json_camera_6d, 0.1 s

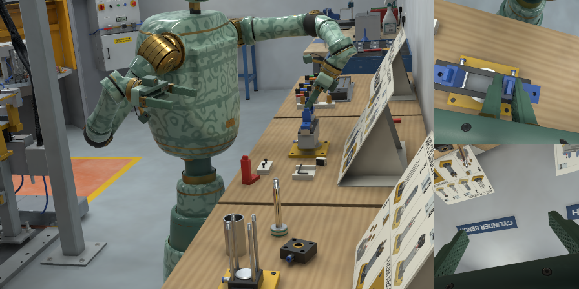R -95 -119 1574, 88 19 -44, 48 -33 81, 110. L 303 -131 1989, -45 81 38, 24 -29 92, 13. Base. Camera 610, -9 -96 -28
{"right": {"position": [-0.095, -0.119, 1.574], "rotation": [-0.007, 0.926, 0.377, 0.478, -0.328, 0.815], "gripper": 0.110}, "left": {"position": [0.303, -0.131, 1.989], "rotation": [-0.857, -0.512, 0.062, 0.243, -0.294, 0.924], "gripper": 0.013}, "base": [0.000, 0.000, 0.000]}

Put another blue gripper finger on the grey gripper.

{"right": {"position": [-0.095, -0.120, 1.574], "rotation": [-0.007, 0.926, 0.377, 0.478, -0.328, 0.815], "gripper": 0.110}, "left": {"position": [0.303, -0.123, 1.992], "rotation": [-0.855, -0.514, 0.069, 0.251, -0.294, 0.922], "gripper": 0.000}, "base": [0.000, 0.000, 0.000]}
